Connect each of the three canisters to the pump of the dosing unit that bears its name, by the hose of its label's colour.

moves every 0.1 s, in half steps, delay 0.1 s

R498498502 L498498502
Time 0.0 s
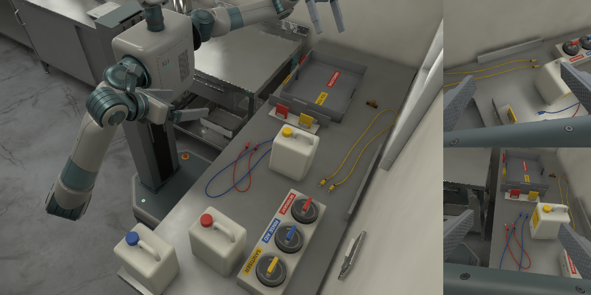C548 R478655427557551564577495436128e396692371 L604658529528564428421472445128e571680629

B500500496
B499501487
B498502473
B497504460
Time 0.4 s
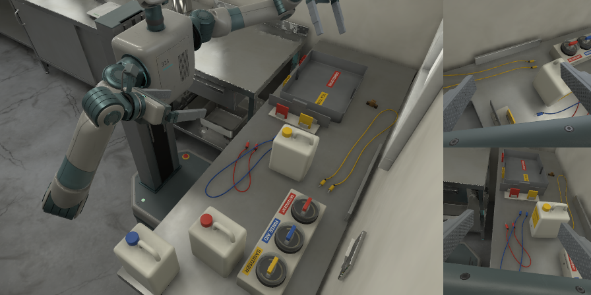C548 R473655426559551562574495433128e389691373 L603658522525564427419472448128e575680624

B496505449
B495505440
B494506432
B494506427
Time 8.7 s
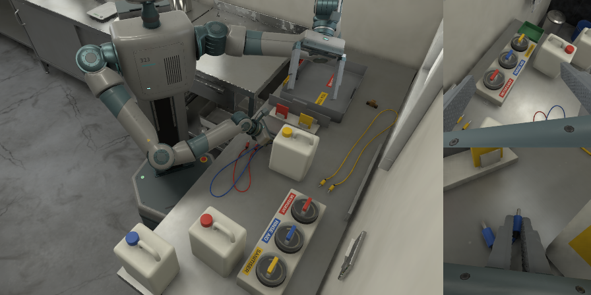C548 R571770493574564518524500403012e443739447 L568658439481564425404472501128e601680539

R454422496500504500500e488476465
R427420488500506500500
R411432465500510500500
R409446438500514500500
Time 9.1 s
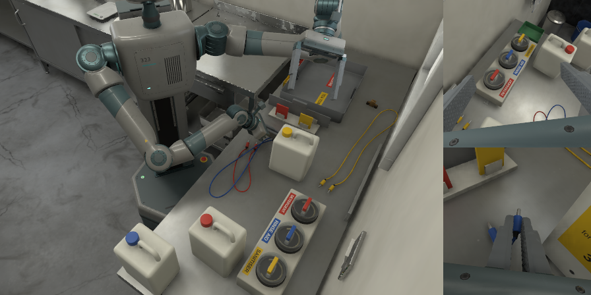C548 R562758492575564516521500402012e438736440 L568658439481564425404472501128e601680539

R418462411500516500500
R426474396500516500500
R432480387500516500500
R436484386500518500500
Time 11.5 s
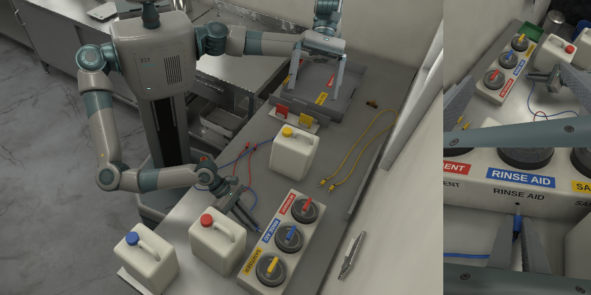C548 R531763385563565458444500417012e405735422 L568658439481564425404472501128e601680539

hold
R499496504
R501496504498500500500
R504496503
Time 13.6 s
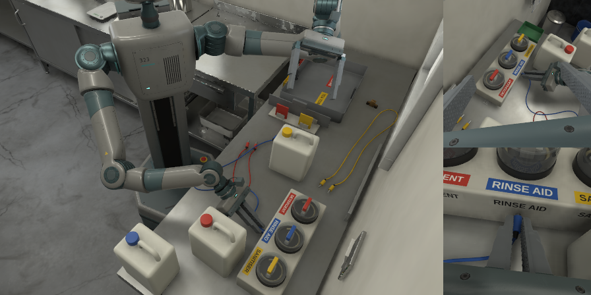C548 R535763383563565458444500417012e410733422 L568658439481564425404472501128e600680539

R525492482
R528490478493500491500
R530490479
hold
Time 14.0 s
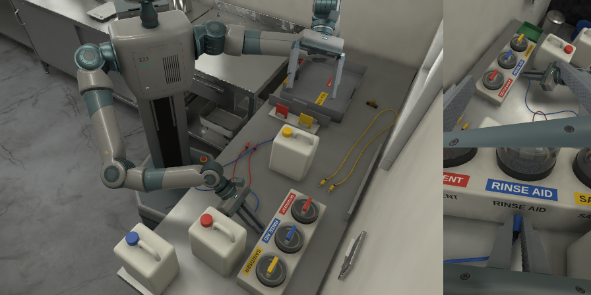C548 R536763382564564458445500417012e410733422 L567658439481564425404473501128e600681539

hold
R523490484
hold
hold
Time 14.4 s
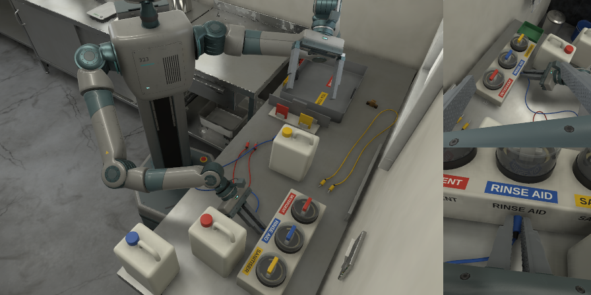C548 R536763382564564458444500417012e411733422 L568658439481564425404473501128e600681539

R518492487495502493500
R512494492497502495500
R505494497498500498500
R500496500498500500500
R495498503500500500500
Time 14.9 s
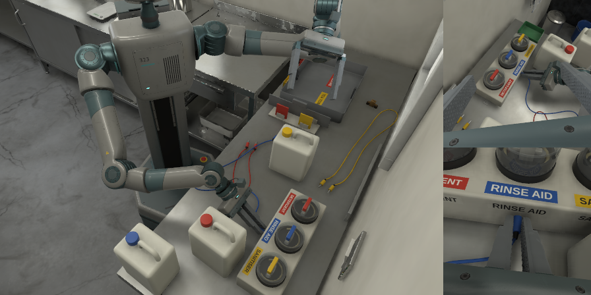C548 R536763382563565457444500417012e410733422 L568658439481564425404472501128e601680539

R493498505
hold
hold
hold
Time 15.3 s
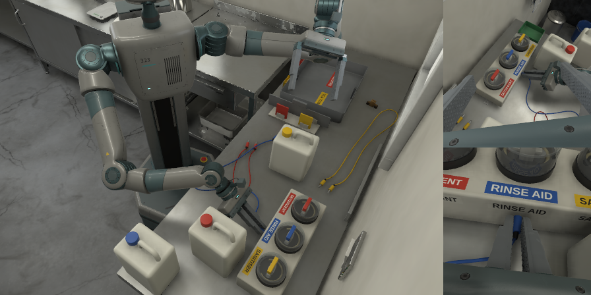C548 R536763382563565457444500417012e410733422 L569658439481564425404472501128e601680539

R497498504500500500516 L470504497501498496460
R497494504 L443514490502498490460
R484476511 L412524481503496484460
R469458525 L396530477503496482460
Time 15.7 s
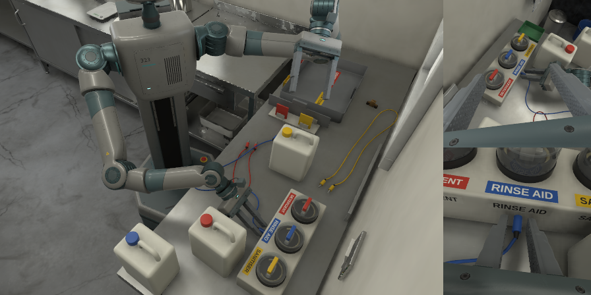C548 R536763382563564457444500417028e409733422 L563660438484565426403476500085e600680534

R462450558500492500500e464494486 L387532475503494480500
R464456593500484500513e462498487 L383534474503494480500
R475470622500476500500 L381534472503492482500
R485486635500472500500e486508502 L382536468503492484500e464458390
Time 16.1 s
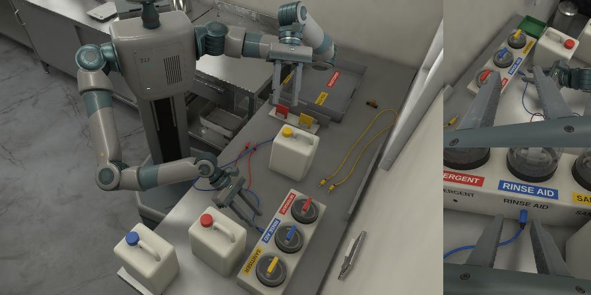C548 R530755393566564461449500414041e403733420 L543666433495568427401488496048e596677516

R495496641500468500500e488516508 L385538460504488487500e460432402
R496498643500468500500e494516509 L390540457506484491500e453412407
R498496646502466500500 L393540452505480495500e438410400
R500496644502466500500 L396542444506476499500e426414396
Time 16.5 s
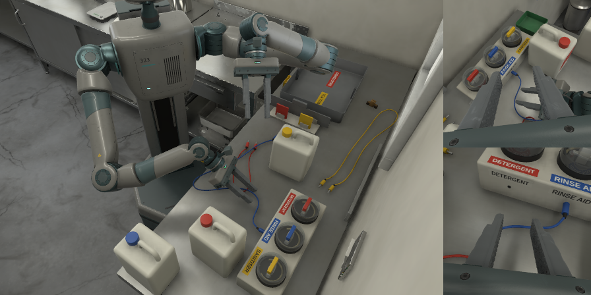C548 R529754418572564473465499406041e401736422 L523674426506570429401496487048e587663498

R506498643502466500500 L399544436506472503500e416418397
R513500642500466500500 L404544431505470505500e407426399
R523498642500464500500 L409544428503466509500e401434404
R531494639500462500500 L413544425502464512500e394456405
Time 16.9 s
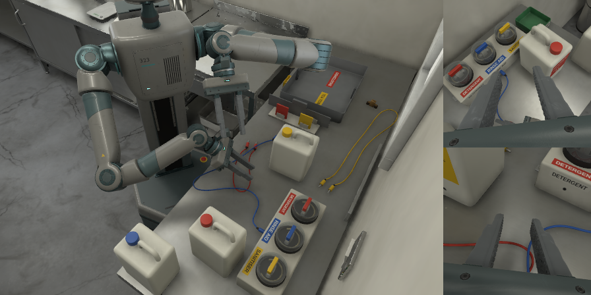C548 R531754443576564489485499401041e406738424 L506682414518572433405495470048e571649480

R542496637500462500500 L416546421500462514500e391464413
R551494632502462500500 L416546419499460516500e389484414
R559496630502460500500 L416546419497460516500e386504416
R564496624500460500500 L414546419497462516500
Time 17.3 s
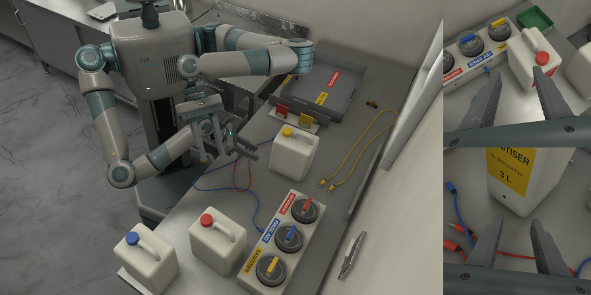C548 R539753467576564506509500400041e418736427 L491690400528574439416488447048e550644464

R567496623500460500500 L412546418495464515500e382518429
R567498619500462500500 L412544418493466515500e380512439
R563510606500468500500 L410538418491468515500e381514448
R554526586500474498500 L406534419489470516500e382528452
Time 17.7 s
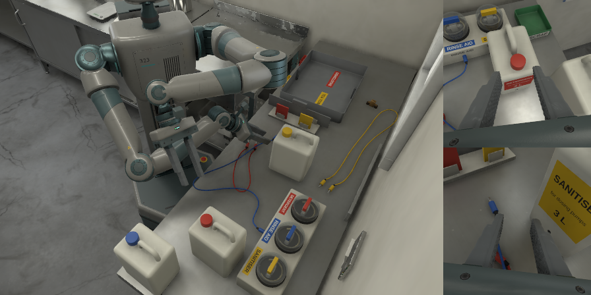C548 R552753488572565524532500405041e434732433 L476698385535576444431480430048e528646453

R539542557500484498500 L402532421485476516500
R525548531 L396526420481482515500
R512534512500498500500 L391520423479490515500
L393514425478494512500
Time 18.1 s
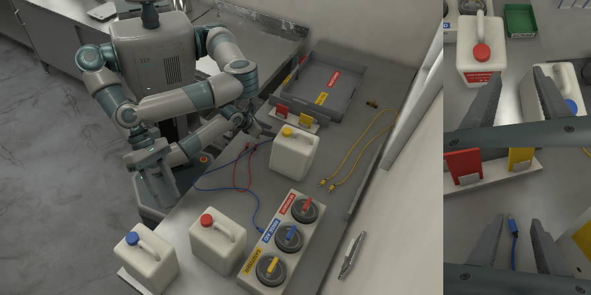C548 R559761498570564531541500409041e439734438 L459704371537574443445469423048e507652446

L411520428478498510500
L434532432482500509500
L467540444e459556489
L491542458495502505500
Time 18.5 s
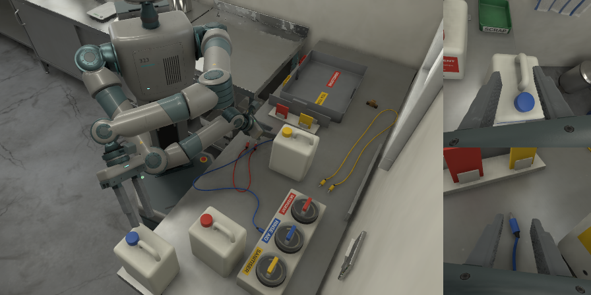C548 R559762498570564531541500409041e439734439 L444708358534569436449457426048e493659444

L504530476
L504514490498502502500
hold
hold
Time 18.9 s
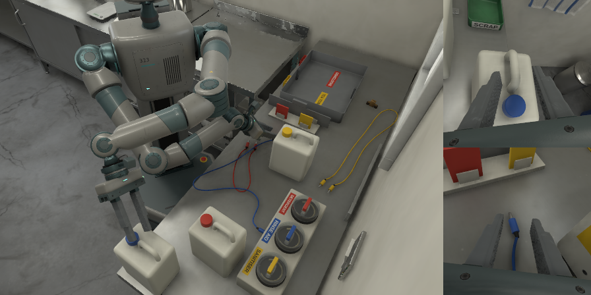C548 R559762498570564531541500409041e439734439 L444713353533568435449455427048e493663443

hold
hold
R502500502
L499496504
hold
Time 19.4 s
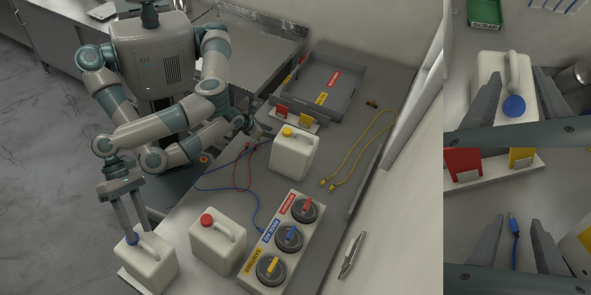C548 R559762498570564531541500409041e439734439 L444713353532568435448455427048e493663443

hold
hold
R509520506500500500492
R518538511
R522548514
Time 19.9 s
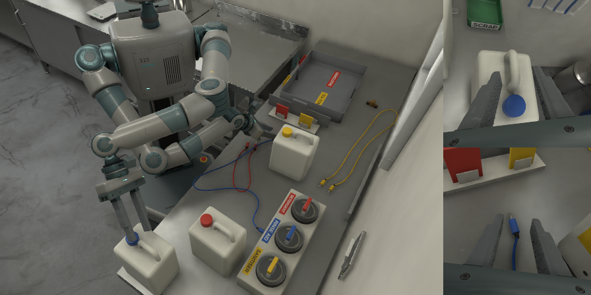C548 R560764499570564531541500409033e439735440 L444713353532568435448455427048e494663443

R518540513
R511524510
hold
hold
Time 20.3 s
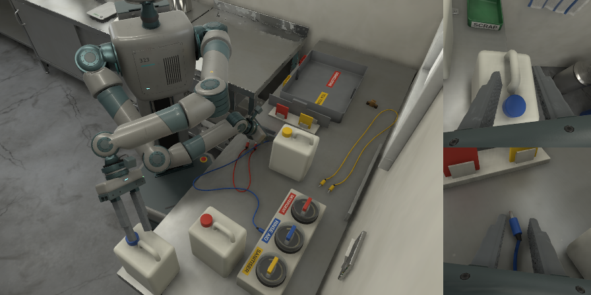C548 R563770501570564531541500409033e440737443 L444713354532568435449455427048e494663443

R500500502500500500467
hold
hold
hold
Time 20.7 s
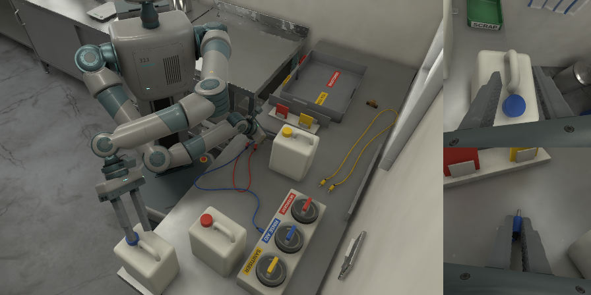C548 R563770501570564532541500409012e441738443 L444713354532568435448455427048e494663443

hold
hold
R494474497500502500500 L508510491
R486448489500504500500 L515522480
R463430469500510500500 L521530471500498500500
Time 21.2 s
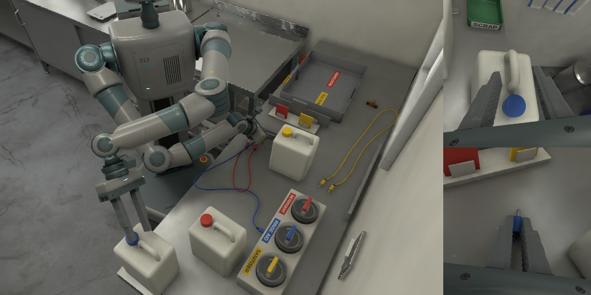C548 R563768500570564531541500409012e440737442 L445714353532568435449455427048e494664443

R440432449500518500500 L521530471
R419448430500522500500 L516526476
R408466422500522500500 L511522482498500500460
R405484415500522500500 L508510489498500500460
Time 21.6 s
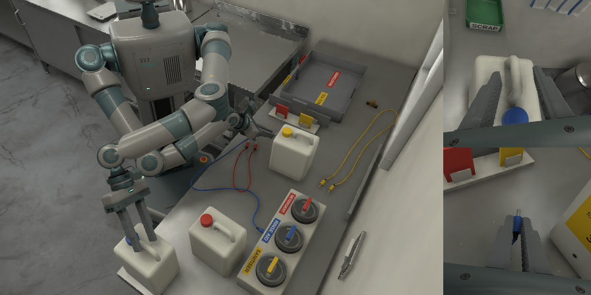C548 R552757490573564524531500405012e429737434 L448720347533569435449455427048e493668443

R405496413500520500500e396514454 L505502497500500500460
R403504413500520500500e390512457 L502498500500500500482
R403508413500520500500e387510461
R403510413500520500500
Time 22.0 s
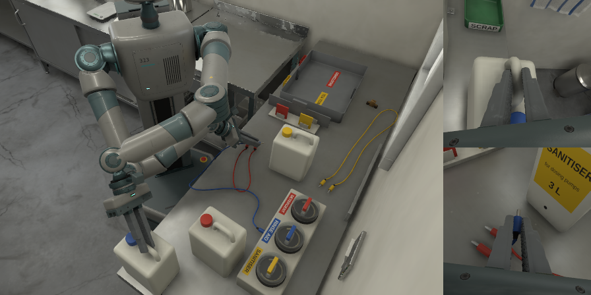C548 R535757475576564514518500402012e410739427 L449721347533568435449454427016e493669443

R405510413500520502500 L502498500
R405508411500518502500 L500504500
R405508411500518500500e380494480 L500512500
R405508411500518500500e377490483 L500520502
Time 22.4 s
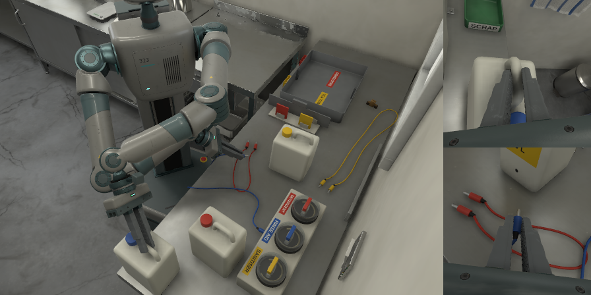C548 R517758459576564505507500400012e389740423 L449721347533568435449454427016e493669443

R403508411500520500500e378488490 L500526502
R404506409500520500500e381484496 L500528502
R406506409500520500500e382480500
R406506409500520500500e384476503
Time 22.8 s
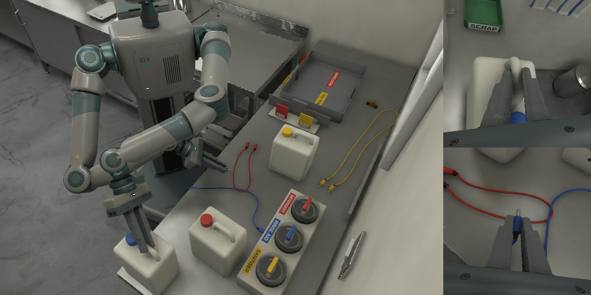C548 R500760443577564496494500400012e367738422 L449721347533567434449454427016e494669443

R406506409500520502500
R404506407500520502500
R404504409500518500500
R404504409500518500500
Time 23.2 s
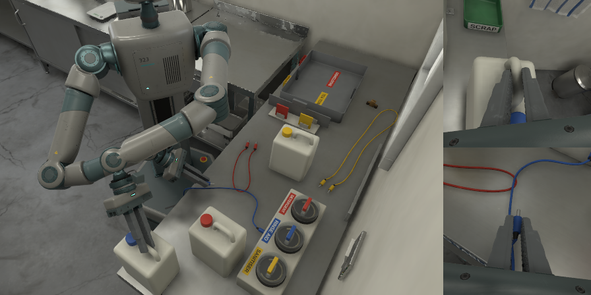C548 R483761427575564487482500402012e347733424 L449721347533567434449453427016e494669443

R404504409500520500500e397456521
R403504411500520500500
R401504410500520500500
R401502412500520500500
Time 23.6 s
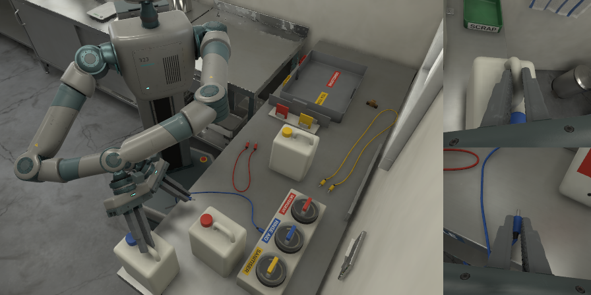C548 R465762411574564478471500404012e329725429 L449721347533567434449453428016e494669443

R399500412500520502500e420450529
R399500412500520502500e424446528
R399500414500520502500
R399500416500520500500
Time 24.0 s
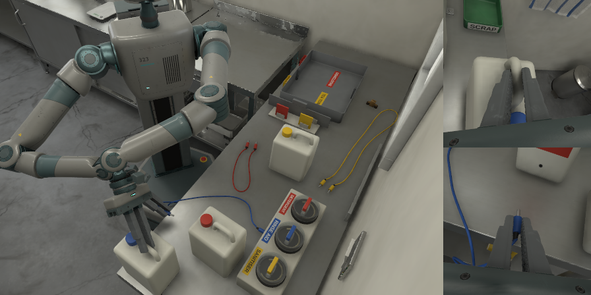C548 R447762395570565469460500409012e316716434 L449721347533567434449453428016e494669443

R399498416500518500500
R398498418500518500500
R400498420500518500500e453452527
R415500427498518500500
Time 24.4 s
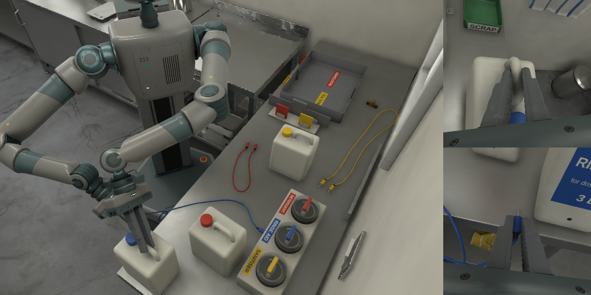C548 R429762381566565462450501414012e306708440 L449721347533567433449453428016e494669443

R439502431498514502500
R477508443500510502500
R507510457
R518508475
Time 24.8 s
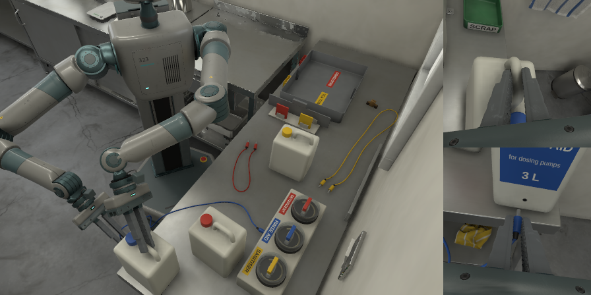C548 R419763369563565457443500418012e305706440 L449721347533567433449453428016e494669443

hold
hold
hold
hold
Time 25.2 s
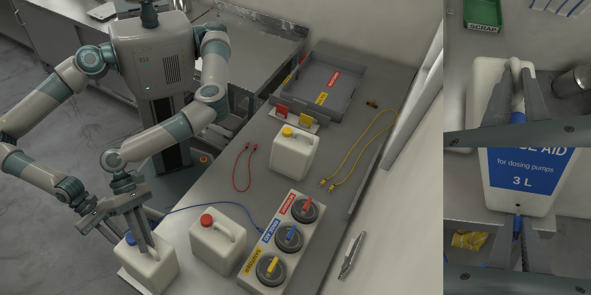C548 R421763367562565456442500418012e306707439 L449721347533567433450453428016e494669443

hold
hold
R500502498
hold
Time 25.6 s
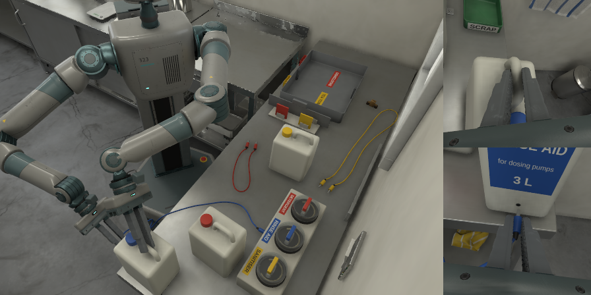C548 R421763367562565456442500418012e306707439 L449721347533567433450453428016e494669443

hold
R502500500
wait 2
R502498502500500498500
R504496503
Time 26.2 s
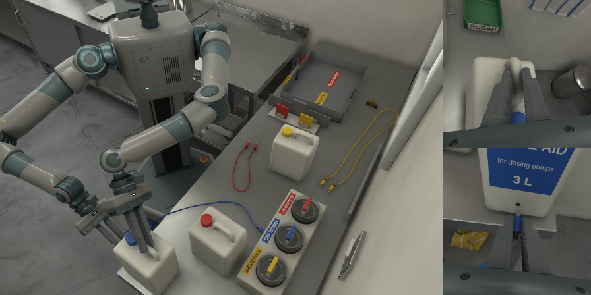C548 R421763367563564456442500418012e306708439 L449721347533567433450453428016e494669443

R506496501
R509496497
R511498494
R513500492
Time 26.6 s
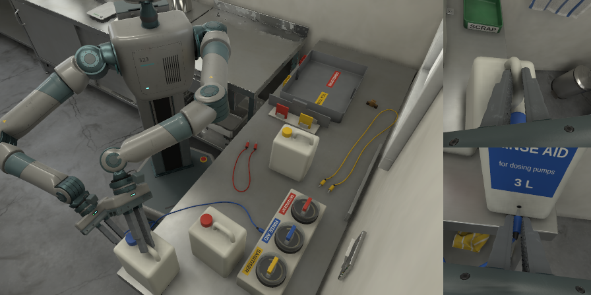C548 R422763367563564456442501418012e307708438 L449721347533567433450453428016e494669443

R513500492
R513500492
hold
hold
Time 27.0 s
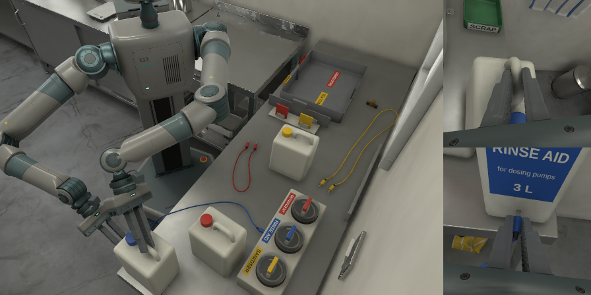C548 R424763365562565456442501418012e309709437 L449721347533567433450453428016e494669443

hold
R513498492498500498500 L498528502
R520496487496500497500
R525496484497498495500
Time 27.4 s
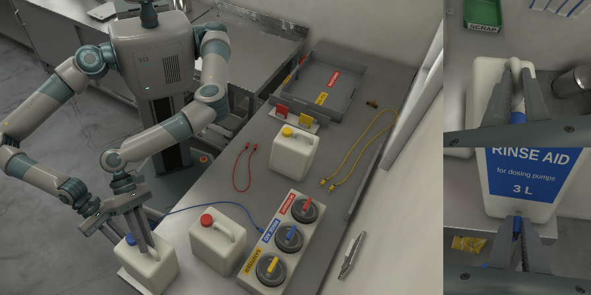C548 R424763365562565456442500419012e309710436 L449721347533567433450453428016e494669443

R527494482495498495500
R527494482495500493500
R532492479
R534492479495500491500
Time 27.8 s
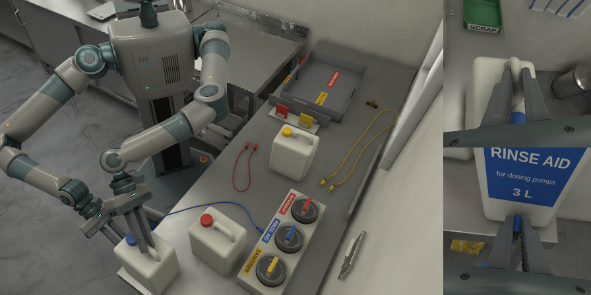C548 R426763364563564456442500418012e311711435 L449721346534566433449453428016e494670443

R534490479
hold
R527490484493500493500
hold
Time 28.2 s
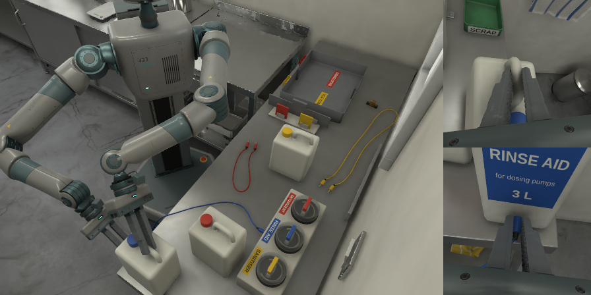C548 R427763363563564456442501418012e312711435 L450721345534566433450453428016e494670443

hold
R522490488495498493500
hold
hold
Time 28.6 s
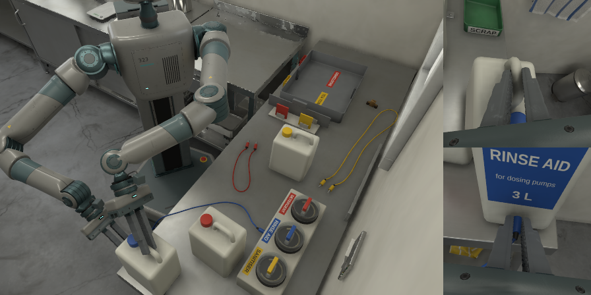C548 R428763363563563456442500418012e312711434 L450721345534566433450453428016e494670443

hold
R517494493497500495500 L492528509504502501500
R513496496498500500500 L497528506502500500500
R508498499500500500500 L499524504500500500500
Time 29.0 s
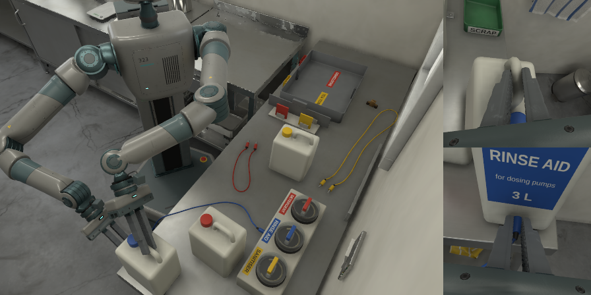C548 R428763362563564455442500418012e312711434 L450721345534566433450453428016e494670443

R504498503 L500520502
R499500506502498502500 L500512502
R495500507 L502506502
R494500509 L502504502
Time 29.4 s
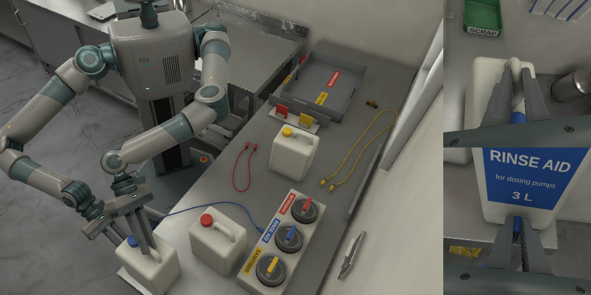C548 R428763362563564455442500418012e312711435 L450721345534565433450452428016e494669443

hold
hold
R499500504502500500516 L502502502500500500528
R499496504500500500500 L501496504
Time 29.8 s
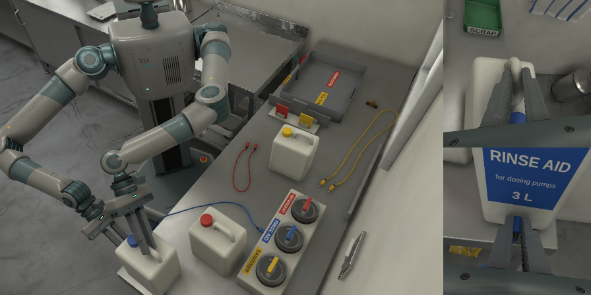C548 R428763363563564456442500418021e312711435 L450721345534565433450452428034e494669443

R488478512e487480504 L495478517
R479458527498496500500 L486460532
R495450556500488500500 L483448542
R525456581500476500509 L480444545
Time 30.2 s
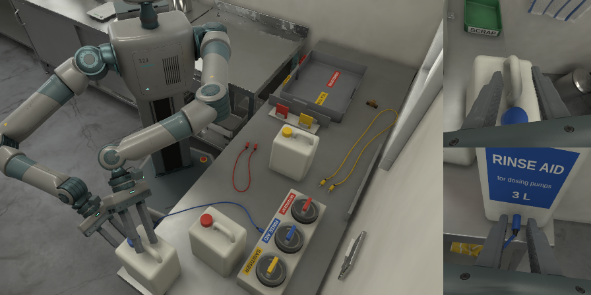C548 R425758366564563457444500417028e308706437 L448716349534565432450452428044e495666443

R561472597500466500500 L483452542
R585486599500460500500 L486462532
R597494601500458500500e540514466 L492476521500498500500
R600496602502458500500e549514460
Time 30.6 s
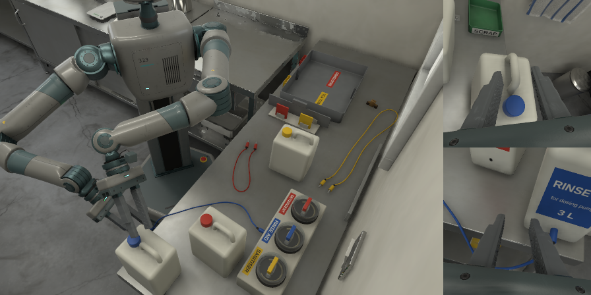C548 R438754383572563472464500407037e311707434 L445709355534565433450452428044e496661444

R600496602500458500500
R600496602500458500500
R598498602500458500500
R598498602500458500500
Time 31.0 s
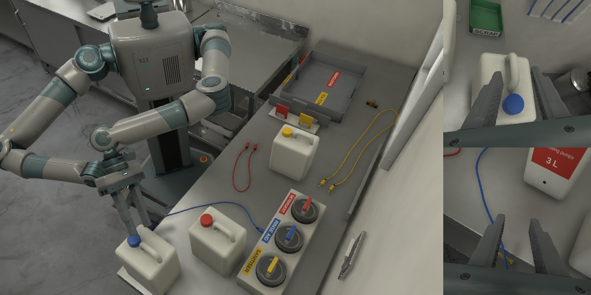C548 R455754401577564491489500401037e321711427 L445708355535565433450452428044e495661444

R598496602500458500500e587520454
R597496599500458500500
R597496599500460500500
R597498599500460500500
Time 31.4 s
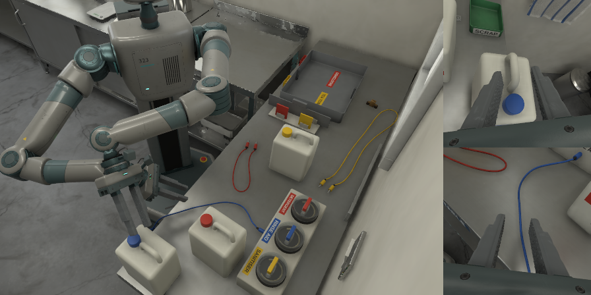C548 R473754418576564511514500401037e337714419 L445708355535565433450452428044e495661444

R597496599500460500500
R595496599500460500500
R595496597500460500500e623510470
R595496597500460500500
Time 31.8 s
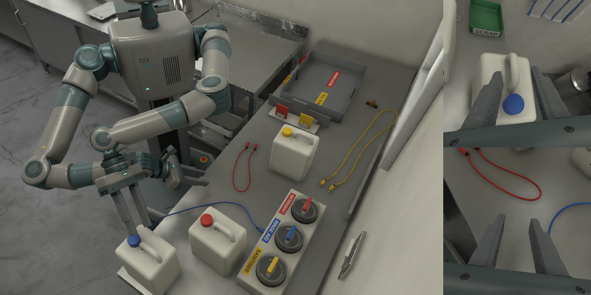C548 R490753435571564529538500408037e358718413 L445708355535565433450452428044e495661444

R596496595500460500500
R593498597500460500500
R593496597500460500500
R591498596500462500500
